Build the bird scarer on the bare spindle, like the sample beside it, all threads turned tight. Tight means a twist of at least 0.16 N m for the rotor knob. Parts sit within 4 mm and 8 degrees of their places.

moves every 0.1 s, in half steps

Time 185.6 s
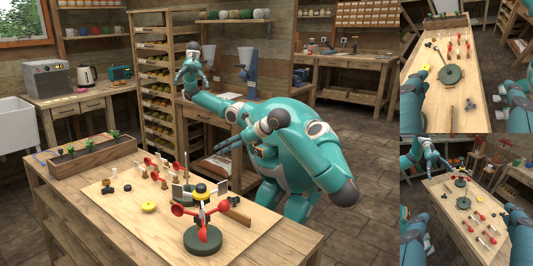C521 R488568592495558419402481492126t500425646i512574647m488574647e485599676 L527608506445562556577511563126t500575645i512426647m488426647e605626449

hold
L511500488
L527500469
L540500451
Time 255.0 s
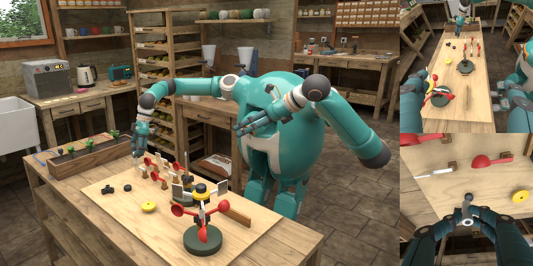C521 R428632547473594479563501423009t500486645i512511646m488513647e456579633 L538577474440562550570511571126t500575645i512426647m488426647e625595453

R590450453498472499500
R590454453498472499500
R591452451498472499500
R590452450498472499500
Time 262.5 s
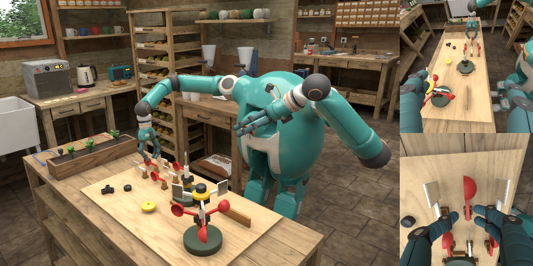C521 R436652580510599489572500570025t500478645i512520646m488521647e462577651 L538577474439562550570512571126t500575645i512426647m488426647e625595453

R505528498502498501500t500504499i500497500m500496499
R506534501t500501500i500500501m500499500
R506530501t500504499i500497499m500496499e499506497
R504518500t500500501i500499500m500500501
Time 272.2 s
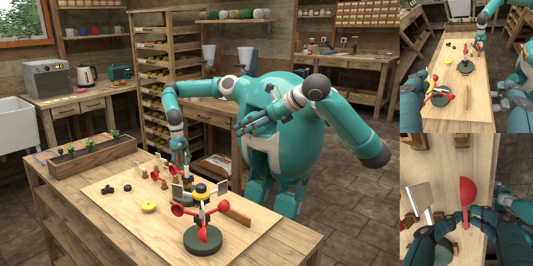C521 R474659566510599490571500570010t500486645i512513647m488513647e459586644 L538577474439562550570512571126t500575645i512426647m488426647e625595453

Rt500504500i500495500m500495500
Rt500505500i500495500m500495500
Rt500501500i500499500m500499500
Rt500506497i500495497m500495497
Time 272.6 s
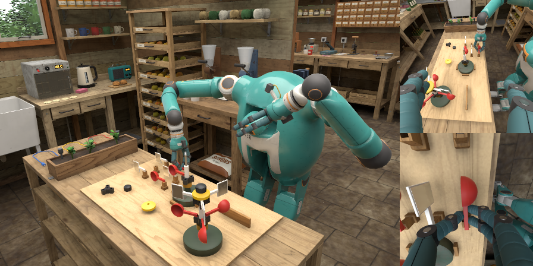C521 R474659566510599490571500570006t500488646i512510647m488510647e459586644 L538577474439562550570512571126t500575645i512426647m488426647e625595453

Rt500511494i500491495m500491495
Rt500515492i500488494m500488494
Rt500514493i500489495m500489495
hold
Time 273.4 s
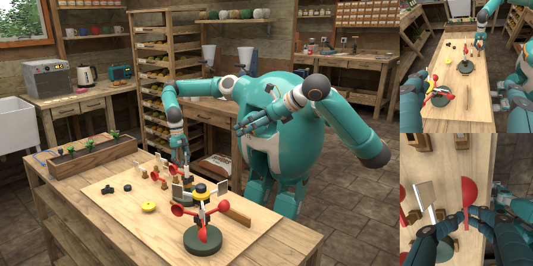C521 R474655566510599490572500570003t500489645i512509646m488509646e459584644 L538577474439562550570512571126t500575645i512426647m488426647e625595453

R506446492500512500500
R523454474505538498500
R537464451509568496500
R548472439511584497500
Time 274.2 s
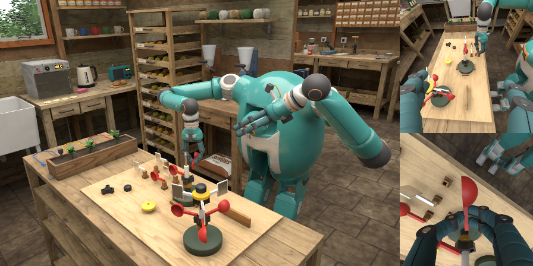C521 R489641545501600494597497475003t500489645i512509646m488509646e455588617 L538577474440562550570511571126t500575645i512426647m488426647e625595453

R551480437504596500500
R551480437502594501500
R549480437502592501500
R548480439502588501500e522480406
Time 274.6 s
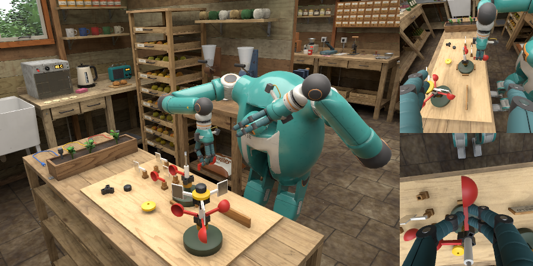C521 R500637531496600497559500419003t500489645i512509646m488509646e458590594 L538577474439562550570512571126t500575645i512426647m488426647e625595453

R540484444499580502500e522470419
R518498457499560502500e516484448
R498512474499534502500
R490512488497514501500
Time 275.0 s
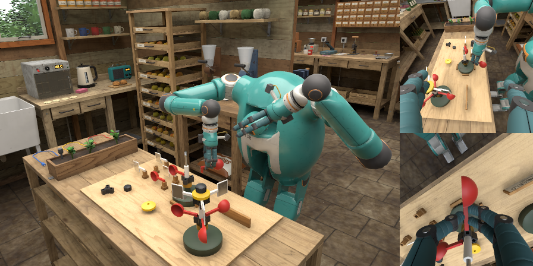C521 R502637523492600498526501403003t500489645i512509646m488509646e461587582 L538577474439562550570511571126t500575645i512426647m488426647e625595453

R496504495498504499500
hold
R502500501
hold
hold
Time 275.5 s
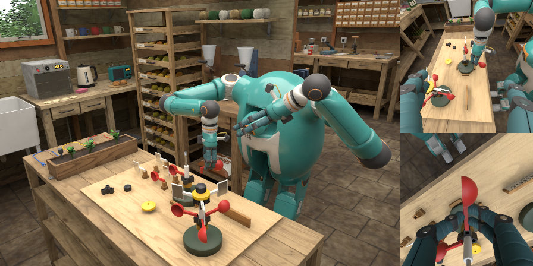C521 R502637523493600498525500403003t500489645i512509646m488509646e461587582 L539577474439562550570512571126t500575645i512426647m488426647e625595453

R481500497497500501500
R463502492496500500500
R452506488494500499500
R452508488494500499500
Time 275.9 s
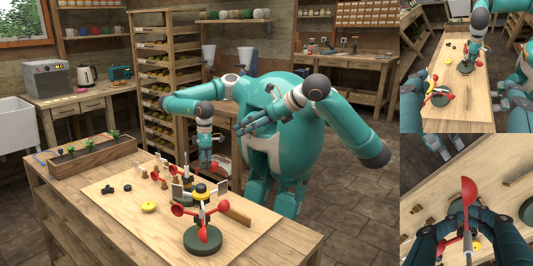C521 R496638521493600495525497403003t500489645i512509646m488509646e460588586 L538577474439562550570512571126t500575645i512426647m488426647e625595453

R470514493496500500500
R490518497
R498522499
R498522499
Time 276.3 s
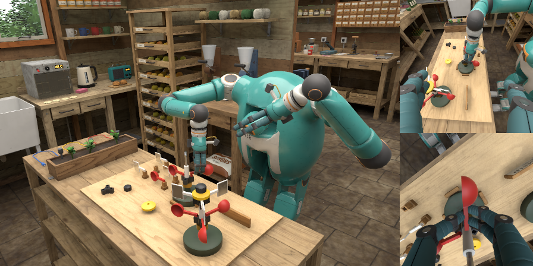C521 R492641520493600493525495403003t500489645i512509646m488509646e459589588 L539577474439562550570512571126t500575645i512426647m488426647e625595453

R500516500
hold
hold
hold
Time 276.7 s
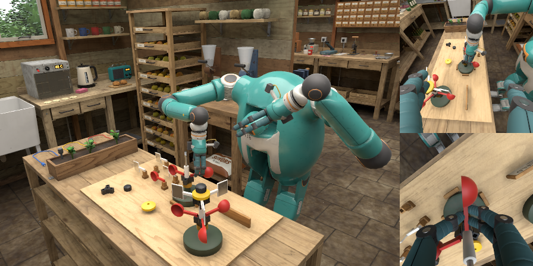C521 R492643520493600494525495403003t500489645i512509646m488509646e459591589 L538577474439562550570512571126t500575645i512426647m488426647e625595453

Rt500507497i500494498m500494498
Rt500501500i500499500m500499500
Rt500498500i500502500m500502500
Rt500497500i500503500m500503500
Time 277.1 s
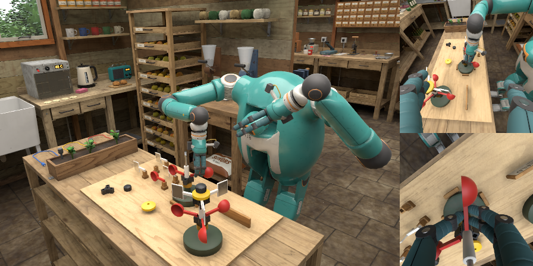C521 R492643520493600493525495403006t500487645i512511647m488510647e459591589 L538577474439562550570512571126t500575645i512426647m488426647e625595453

Rt500496499i500504499m500504499
Rt500492500i500508500m500509500
Rt500494500i500508500
Rt500495501
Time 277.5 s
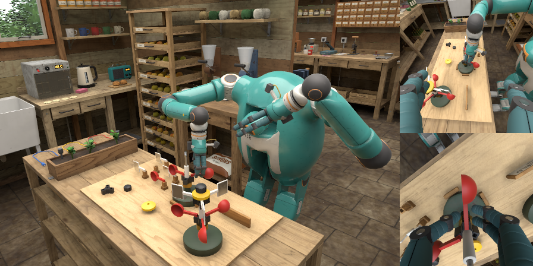C521 R492643520493600493525495403021t500481645i512518646m488518646e459591589 L538577474439562550570512571126t500575645i512426647m488426647e625595453

hold
hold
R500490500
R500470500
R499454511500490500500
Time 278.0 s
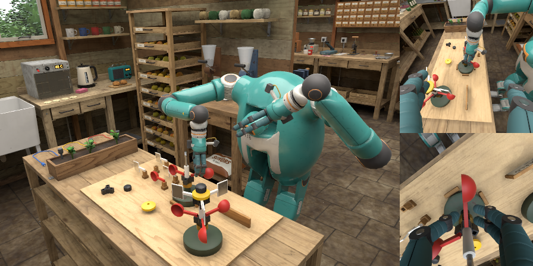C521 R492640520493600493525495403024t500479646i512520646m488520647e459589588 L538577474439562550570512571126t500575645i512426647m488426647e625595453

R490450531500470500500
R479462552502446501500
R468482569502426501500
R460496572502416501500
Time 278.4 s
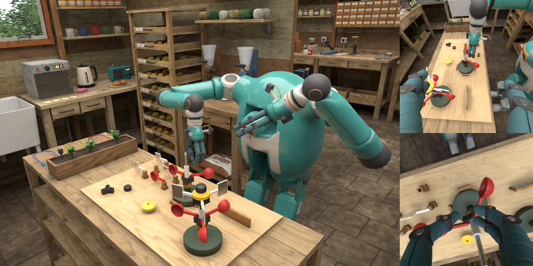C521 R488633530496600492558496418024t500479646i512520646m488520647e456584600 L539577474439562550570512571126t500575645i512426647m488426647e625595453

R450500564502412501500
R445500553499410502500
R442502542498412504500
R436506532496412503500
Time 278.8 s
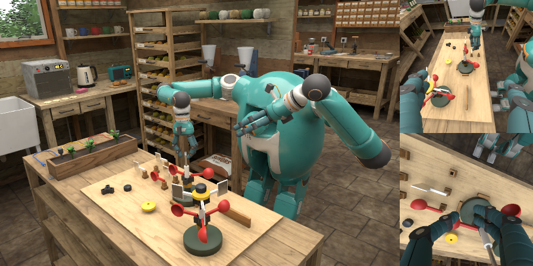C521 R477633542501600491595496470024t500479646i512520646m488520647e454581618 L538577474439562550570512571126t500575645i512426647m488426647e625595453

R430512522496410503500
R424522512495410504500e504498531
R419534500493410505500
R419548491493416505500
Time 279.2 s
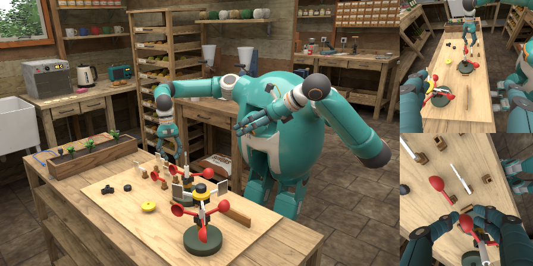C521 R461637545507599490594497535024t500479646i512520646m488520647e455582625 L539577474439562550570512571126t500575645i512426647m488426647e625595453

R426564486493426505500
R444564486494444503500
R470554493496470503500
R490536497498488504500
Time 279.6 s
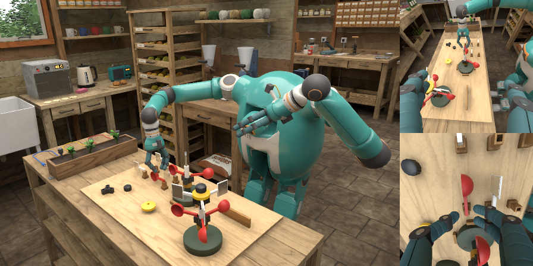C521 R450650543511599490573499569024t500479646i512520646m488520647e455588622 L538577474439562550570511571126t500575645i512426647m488426647e625595453

hold
hold
R500500500
hold
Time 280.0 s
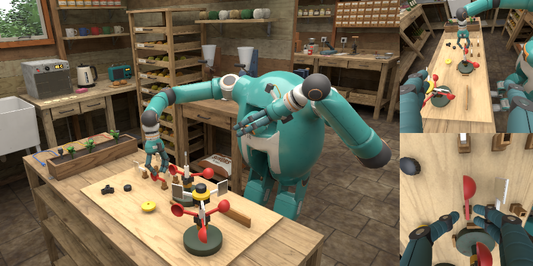C521 R449652543510599490571500570024t500479646i512520646m488520647e455589622 L538577474439562550570512571126t500575645i512426647m488426647e625595453

R502508501t500502500i500499500m500499500
R504522500t500506498i500496499m500496499
R504534500t500502500i500499500m500499500
R504536500t500505498i500496499m500496499
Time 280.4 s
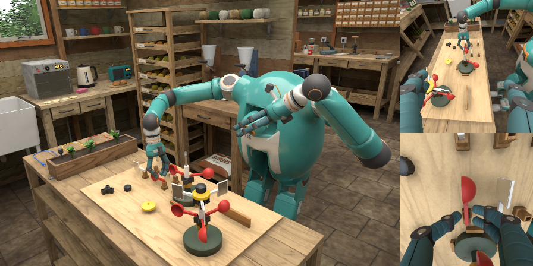C521 R450657543509599490572500570018t500483645i512518646m488518646e455591622 L538577474439562550570512571126t500575645i512426647m488426647e625595453

R504526500t500498501i500500501m500500501
R502512501
R500502500
hold
hold
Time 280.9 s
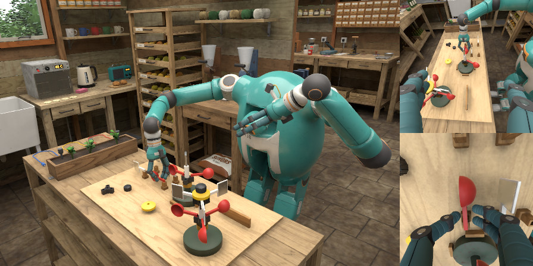C521 R451660543510599490572500570020t500481646i512518647m488518647e456593622 L538577474439562550570512571126t500575645i512426647m488426647e625595453

Rt500505500i500494500m500494500
hold
Rt500505500i500494500m500494500
Rt500505500i500494499m500494499
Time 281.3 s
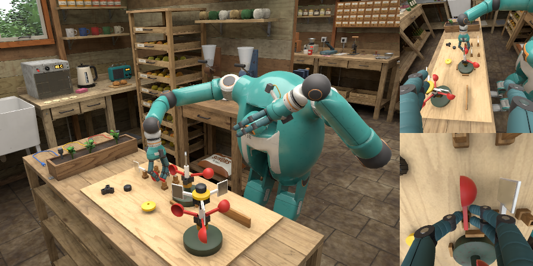C521 R451660543509599490572500570009t500486646i512512647m488512647e456593622 L538577474439562550570512571126t500575645i512426647m488426647e625595453

Rt500505500i500494500m500494500
Rt500505500i500494500m500494500
Rt500501500i500499500m500499500
Rt500507496i500495497m500496497
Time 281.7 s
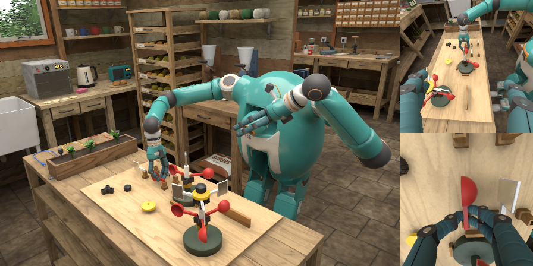C521 R451659543509599490572500570005t500487647i512510648m488509648e456593622 L538577474439562550570512571126t500575645i512426647m488426647e625595453

Rt500513494i500492495m500492495
Rt500516492i500488494m500488494
hold
hold
R500484500
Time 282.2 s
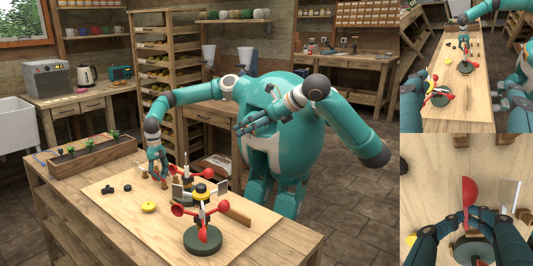C521 R451660543509599490572500570003t500489645i512509646m488509646e456593622 L538577474439562550570512571126t500575645i512426647m488426647e625595453

R498468499
R496452498501502498500
R493448492501510498500
R475456466505538496500
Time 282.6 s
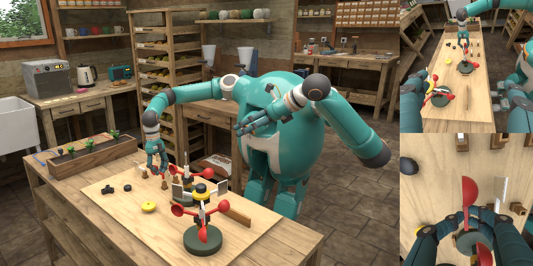C521 R450651542510599490574500568003t500489645i512509646m488509646e455589621 L538577474439562550570512571126t500575645i512426647m488426647e625595453

R460472443508568493500e497490433
R471486440512584490500e500494428
R489488447513592493500
R505488455513592493500
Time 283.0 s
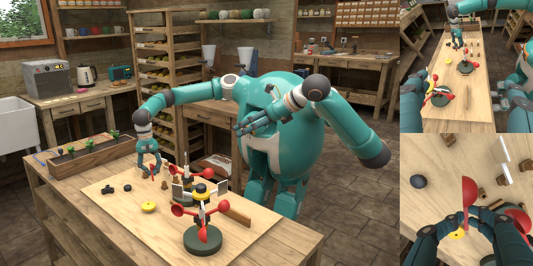C521 R444646530509599492598492516003t500489645i512509646m488509646e455588608 L538577474439562550570511571126t500575645i512426647m488426647e625595453

R511488461512592495500
R515490463512592495500
R518490462512594495500
R520488461511594497500
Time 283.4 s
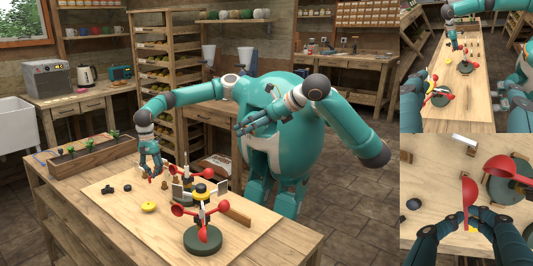C521 R447644522508600495586491449003t500489645i512509646m488509646e457588598 L538577474439562550570512571126t500575645i512426647m488426647e625595453

R519490463511594497500e510492460
R519490463509594496500e510490460
R519490463510594498500
R519488463510594498500
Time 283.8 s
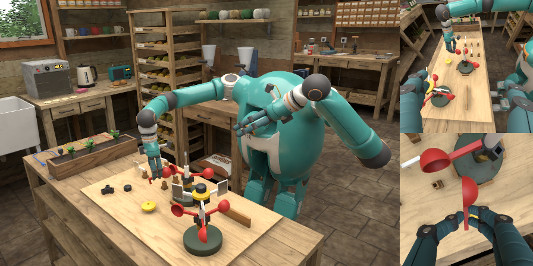C521 R451642514506600498534496406003t500489645i512509646m488509646e459587589 L538577474439562550570511571126t500575645i512426647m488426647e625595453

R521488464510594498500
R525490466509594500500
R527490467508594502500
R527490469508594502500
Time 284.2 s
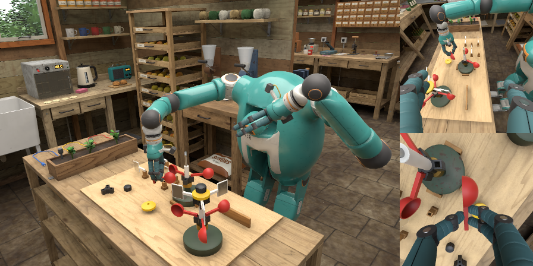C521 R456639507504600501466503406003t500489645i512509646m488509646e463586579 L538577474439562550570512571126t500575645i512426647m488426647e625595453

R532488469507594499500e519490465
R536488469508594502500
R539490473507594504500
R544492476507594504500
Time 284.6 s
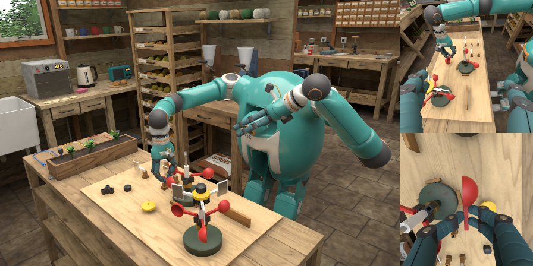C521 R463637500503600504414505450003t500489645i512509646m488509646e467585572 L539577474439562550570512571126t500575645i512426647m488426647e625595453

R546488477507594504500
R547490479507590504500
R542494484506584505500e517496477
R530504498504558505500
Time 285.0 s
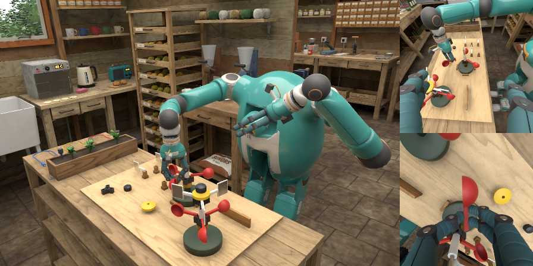C521 R473635496502600507401501513003t500489645i512509646m488509646e471585566 L538577474439562550570511571126t500575645i512426647m488426647e625595453

R522514509502534501500
R510516512
hold
R500500500500500500500
